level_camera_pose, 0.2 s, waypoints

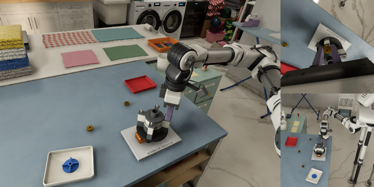R 134 437 473, 0 100 0, -26 0 -97, 23. Base. Camera 582, 4 60 80, 100 -7 0
R534609368500600500474500403023 B500500500

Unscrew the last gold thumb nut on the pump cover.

R533610369500600500506500400033
